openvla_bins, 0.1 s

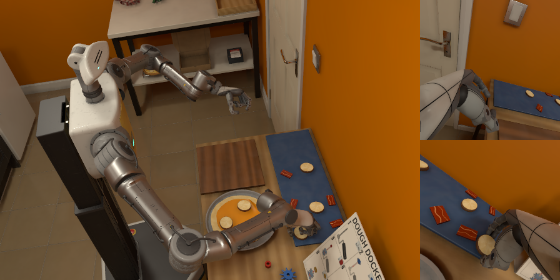R 331 333 1473, 12 71 70, 99 -12 -5, 48, tips 13 18 134, 26 83 136, 7 83 135, -11 43 69. L 147 -127 1816, 40 92 -7, -90 37 -23, 17, tips 16 -27 123, 18 -74 124, 7 -47 80, -11 -43 71. Base. Camera 1330, -12 -71 -70

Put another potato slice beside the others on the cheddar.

128 128 128 128 128 128 152 128 127 128 128 128 128 128 129 128 128 128 128 128 128 128 128 128 128 42 128 128 128 128 128 128 128 128 128 128 128 128 128 128 128
